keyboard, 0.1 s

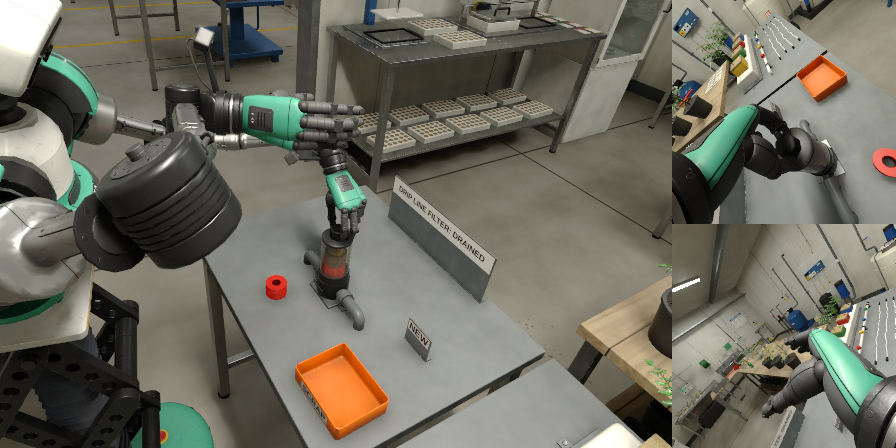R 17 313 712, 77 14 63, 64 -15 -75, 96, tips 15 -12 123, 21 106 124, 4 106 125, -13 107 122, -28 104 102. L 63 703 898, 0 100 -2, -53 1 85, 32, tips 14 -23 124, 24 -70 125, 6 -70 125, -10 -40 65, -21 -39 59. Base. Camera 910, 5 61 79, 100 -8 0

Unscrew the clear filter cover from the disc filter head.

L> q11 x17 thumb 1 -3 -2 index 0 2 -1 middle 0 2 -1 little 0 0 -1
